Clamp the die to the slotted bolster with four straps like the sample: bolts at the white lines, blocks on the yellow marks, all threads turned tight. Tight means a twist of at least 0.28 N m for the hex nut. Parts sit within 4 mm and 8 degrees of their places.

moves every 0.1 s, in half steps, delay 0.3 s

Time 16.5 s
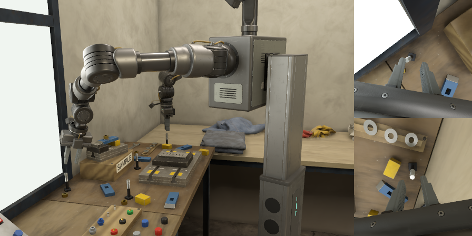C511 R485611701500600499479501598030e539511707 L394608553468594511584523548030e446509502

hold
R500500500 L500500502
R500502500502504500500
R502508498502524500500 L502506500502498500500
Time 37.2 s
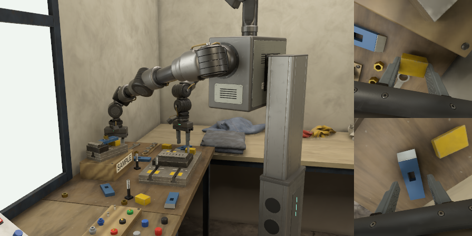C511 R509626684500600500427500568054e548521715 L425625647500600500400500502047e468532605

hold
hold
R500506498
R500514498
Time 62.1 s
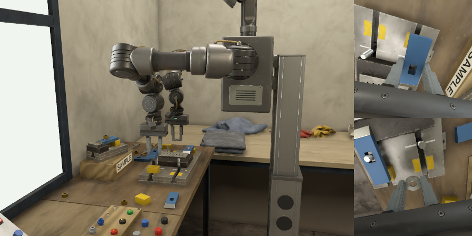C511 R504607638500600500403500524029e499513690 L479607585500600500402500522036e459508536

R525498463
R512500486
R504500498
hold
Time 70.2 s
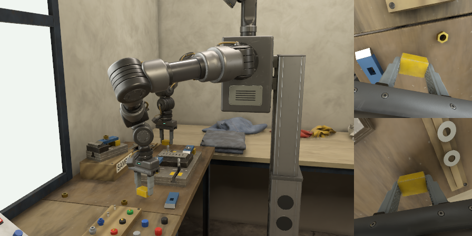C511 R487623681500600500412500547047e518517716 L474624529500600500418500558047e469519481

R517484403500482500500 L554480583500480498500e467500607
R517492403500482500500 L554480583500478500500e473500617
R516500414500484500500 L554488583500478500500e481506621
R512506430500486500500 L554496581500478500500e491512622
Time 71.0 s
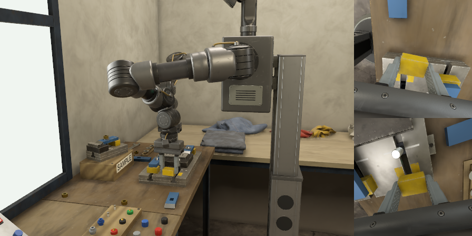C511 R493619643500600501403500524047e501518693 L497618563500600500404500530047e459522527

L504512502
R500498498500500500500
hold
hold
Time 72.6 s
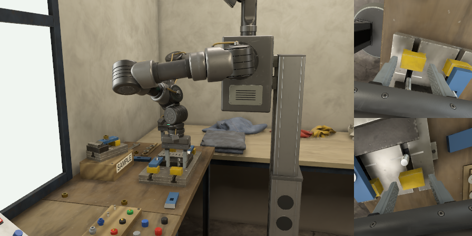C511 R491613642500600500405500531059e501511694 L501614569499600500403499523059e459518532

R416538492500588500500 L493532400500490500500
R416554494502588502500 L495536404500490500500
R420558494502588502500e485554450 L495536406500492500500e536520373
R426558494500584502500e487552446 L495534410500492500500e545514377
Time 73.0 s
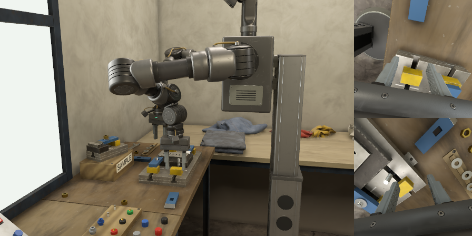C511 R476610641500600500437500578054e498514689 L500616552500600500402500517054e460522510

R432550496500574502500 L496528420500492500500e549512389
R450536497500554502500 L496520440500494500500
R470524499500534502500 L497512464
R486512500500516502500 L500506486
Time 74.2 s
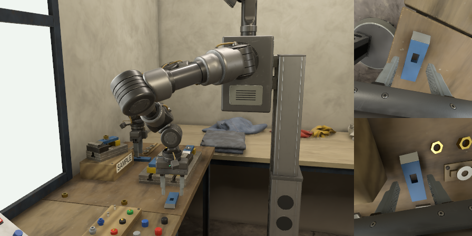C511 R454627639500600500518500598054e495529674 L498626525500600500400500509054e473527476

R500512500
hold
hold
R500500500500500500460
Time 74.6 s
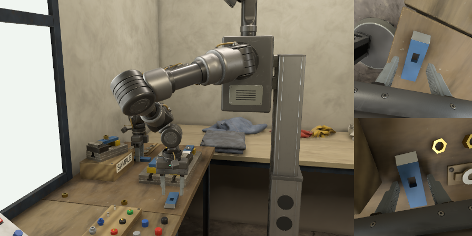C511 R454632640500600500518500598054e496533672 L498626525500600500400500509054e473527476

R500500500500500500460
R500500500500500500460
R500500502500500500460
R500500500500500500464
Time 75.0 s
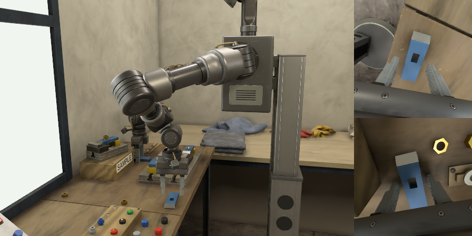C511 R454633639500600500518500598049e496533672 L498626525500600500400500509054e473527476

hold
R500498500
R500488500
R500478500
R500470500
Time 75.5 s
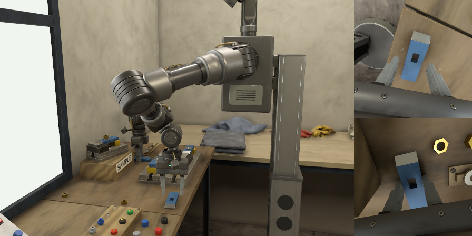C511 R454633639500600500518500598036e496533672 L498626525500600500400500509054e473527476

R502468500
R502476500
hold
hold
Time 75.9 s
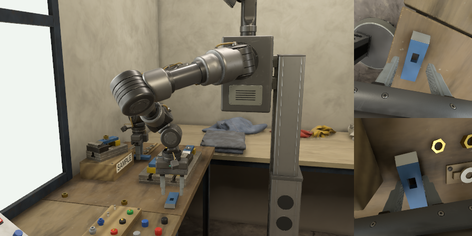C511 R454629640500600500518500598036e495530674 L498626525500600500400500509054e473527476

hold
R512486498500486500500
R528470495500468500500
R548452491500446500500e501454532
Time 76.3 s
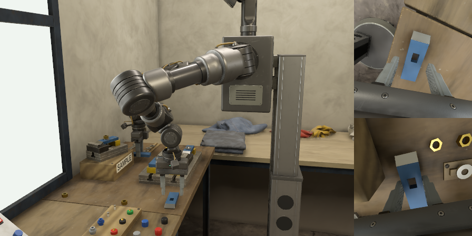C511 R454627640500600500518500598036e495529675 L498626525500600500400500509054e473527476

R562440488500426500500e501440534
R572436486500416498500e503440532
R576440486500412498500e505444528
R578452484500410498500e502452516
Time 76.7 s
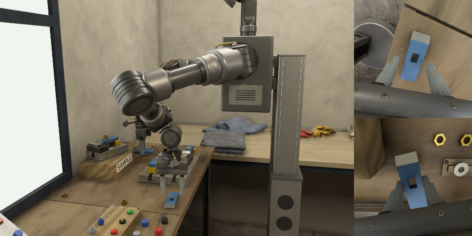C511 R462620638499600500487500599036e496520681 L498626525500600500400500509054e473527476

R578462486500408498500e502458512
R572478486500414498500e500474504
R564490488500424498500e500484498
R546496489500444500500
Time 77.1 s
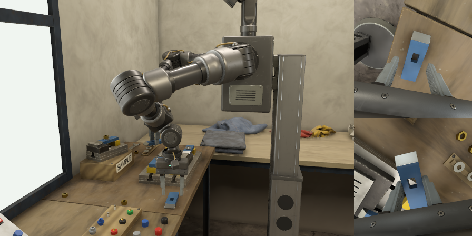C511 R478608635499600500428500570036e497510685 L498626525500600500400500509054e473527476

R528498493500468500500
R514498498500484498500
hold
hold
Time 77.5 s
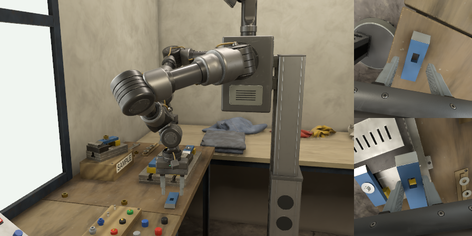C511 R489606632499600500404499528036e497508685 L498626525500600500400500509054e473527476

R500508500
R500518500
R502520500
R500520500500502502500
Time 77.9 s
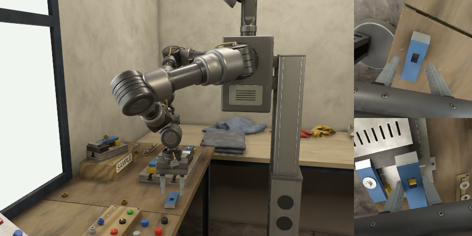C511 R490607632500600500403500523036e497509685 L498626525500600500400500509054e473527476

R500526500
R502530500
R500524500
R500514500
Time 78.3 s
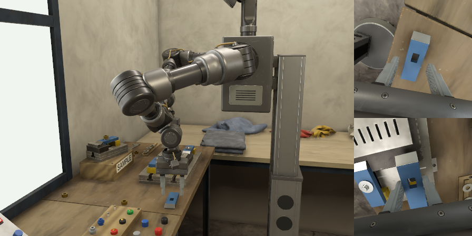C511 R490612632500600500403500524036e497513685 L498626525500600500400500509054e473527476

hold
hold
hold
hold
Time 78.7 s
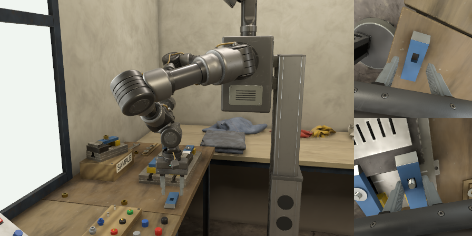C511 R490617632500600500403500524036e497517684 L498626525500600500400500509054e473527476

R500500500502500500510 L498506498500504500500
L496516498500510500500
L496526498
R502496500 L498532500
R502478500 L500524500
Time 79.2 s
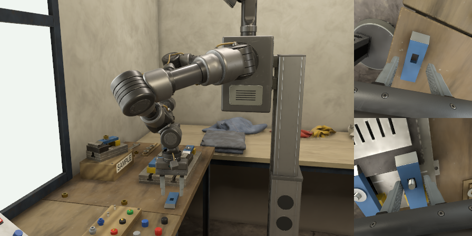C511 R490617632500600501403499524046e496517684 L497627525500600500401500513054e473528476

R500456502 L500512502500500502460
R496448508e502452512 L500502500500500502460
R493452520500500500503 L502500500500500500460
R479478549 L502500500500500500461
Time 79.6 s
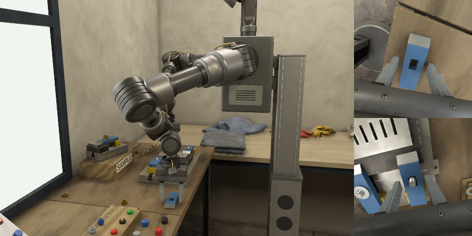C511 R490612632499600501403499524046e496513684 L497633525500600500401500514053e474532476

R466506579
R459522597
R457526599 L500498502
R457534599e529510549 L500490500
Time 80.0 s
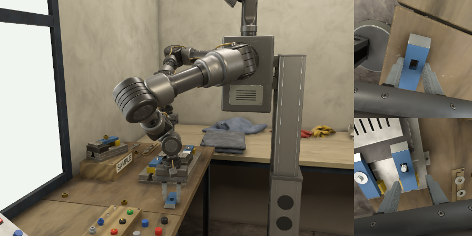C511 R486607642499600501403499524049e500507693 L497633525500600500401500514036e474532476

R457540597500500500500 L500478498
R457540595 L500470500
R459540595 L500468502
R461540593 L500478502
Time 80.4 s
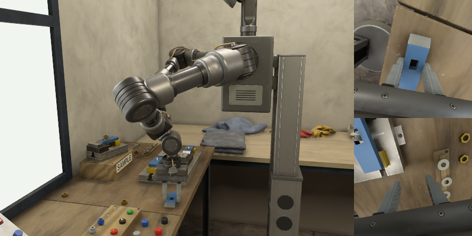C511 R476614664500600500403500524049e507510704 L497631524500600500401500514036e474531475

R464536583
R474526563
R483516536
R492506516
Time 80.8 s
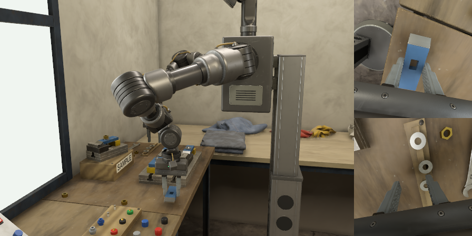C511 R468623684500600500403500524049e510516708 L497627525500600500401500514036e473528476

hold
hold
R500506500
R500514500
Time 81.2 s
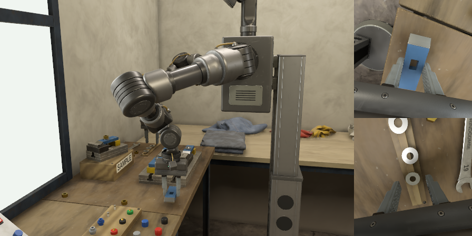C511 R466625689500600500403500524049e511517708 L497627525500600500401500514036e473528476

R500518498498498500500
R500520500
R500514500500500500500
R502508500e496500494
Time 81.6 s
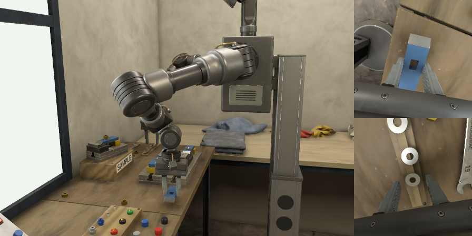C511 R466627688500600500403500524049e510519708 L497627525500600500401500514036e473528476

R502504500
hold
hold
R500500500500500500460
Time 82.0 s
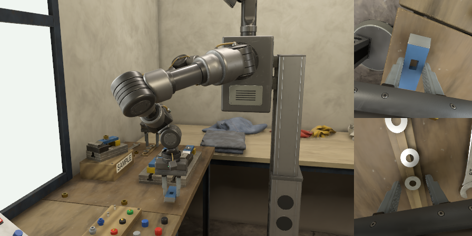C511 R466630688500600500403500524049e510520707 L497627525500600500401500514036e473528476

R500500500500500500460
R502500500500500500460
R502498500500500500466
hold
hold
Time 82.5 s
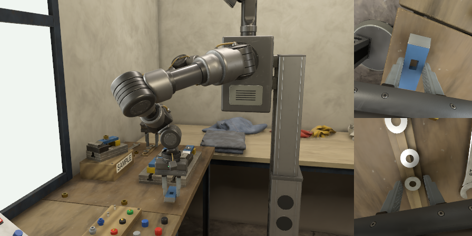C511 R466630688500600500403500524030e510520707 L497627525500600500401500514036e473528476

hold
R500490502
R500478502
R500472500
R500472500
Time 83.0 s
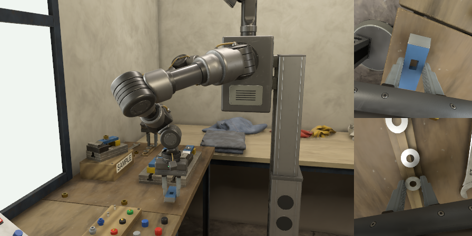C511 R466629688500600500403500524029e510520707 L497627525500600500401500514036e473528476

R502482500
hold
R500500500
hold
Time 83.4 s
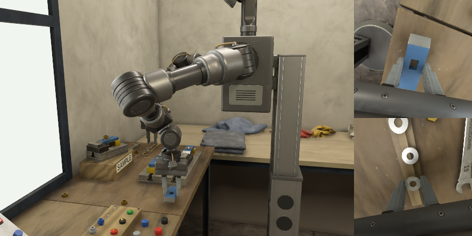C511 R466625688500600500403500524029e511517708 L497627525500600500401500514036e473528476

R502498496 L502496502500496500500
R509492480 L502490514500480500500
R517484460 L503484528500458500500
R526476437 L505476544500430500500e464486567
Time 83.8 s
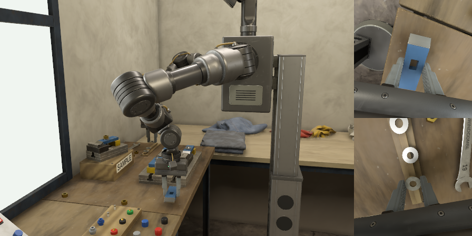C511 R466624688500600500403500524029e511516708 L497627525500600500401500513036e473528476

R534470417 L506470558500410500500e456482587
R537466409 L506468564500400500500e459480597
R537466409 L508468564500400498500e467476597
R539464405 L508468566500396500500e469472601
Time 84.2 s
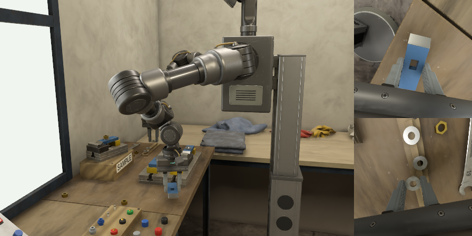C511 R470620677500600500403500524029e509513707 L498623532500600500404500474036e466525489

R539466403 L508468566500394500500e477468603
R539466403 L508466566500394500500e483462599
R539466403 L508466566500394500500e489462592
R537474405 L506468568500392500500e494460588
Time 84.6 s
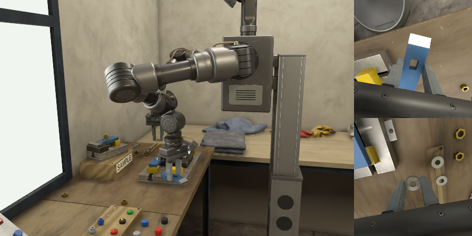C511 R478612657500600500403500524029e504510700 L499617546500600499448499414036e460520511

R536486411 L506470566500394500500e498464578
R528494431 L508474566502394500500e504466574
R519498453 L508478568502392500500
R509498478 L506484564500398500500
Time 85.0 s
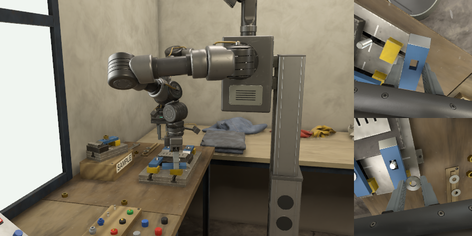C511 R486606636500600500403500524029e497508687 L501610561500600499525499403036e459512530

L506492560500406500500
L505498548500428500500
L505498530500452500500
L502498512500476500500
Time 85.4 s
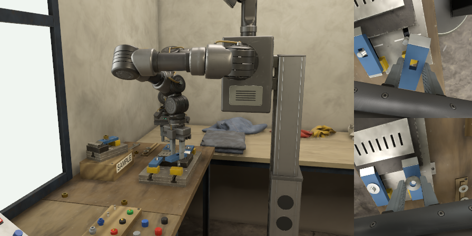C511 R489605628500600500403500524029e495508681 L502606575500600500585500448036e461508544

hold
hold
hold
R504512512 L500506500500500500500
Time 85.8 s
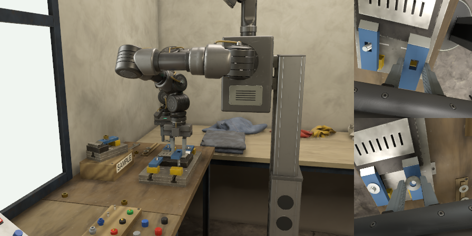C511 R489605628500600500403500524029e495508682 L503606580500600499597500476036e462508548

R507524522e504512512 L502516500500498500500
R506526516 L502520500
R502520506 L500520500
R500518500 L500526498
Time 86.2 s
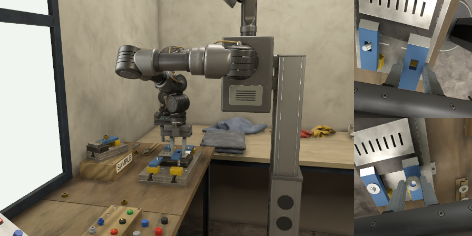C511 R490607629500600500403500524029e496510683 L503608580500600499597500476036e461510547

R500516498 L500530498
R500514500 L500524500
R500510500 L500512500
L502504500
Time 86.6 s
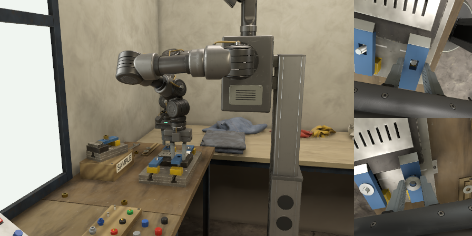C511 R490612631500600500403500524029e496513683 L503614580500600499597500477036e462516547

R502502500
hold
hold
hold
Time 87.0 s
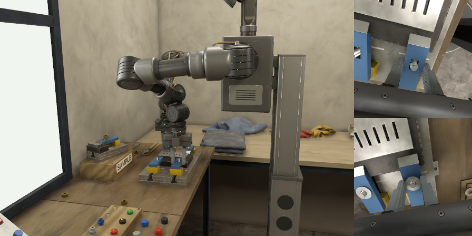C511 R490614631500600500403500524029e496514683 L503617580500600499597500477036e462518547

R500502500
hold
hold
hold
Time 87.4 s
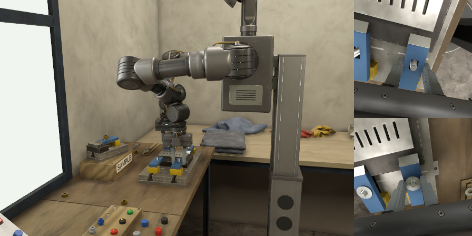C511 R490614631500600500403500524029e496514683 L503617580500600499597500477036e462518547

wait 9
R500500500500500500511 L500500500500500500510
hold
hold
hold
R500492500 L500492500
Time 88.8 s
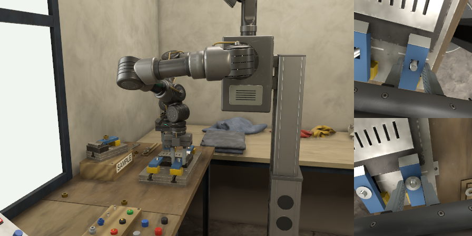C511 R490614631500600500403500524040e496514683 L503617580500600499597500477041e462518547

R500476500 L502474500
R498462504 L500458498
R492460514 L498448494500498500500
R483472530500500500508 L488456482500492500491
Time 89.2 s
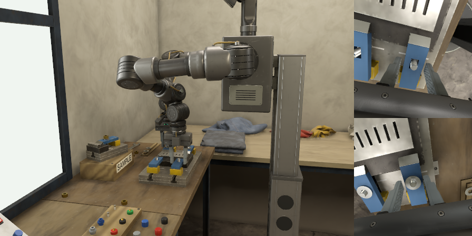C511 R490613631500600500403500524040e496514683 L503615580500600499597500477046e462518547

R466492555 L469480461500484500500
R454512573 L452502443500476500500
R448524579 L440514430500470500500
R448532581e519510539 L436520422500468500500e495504382
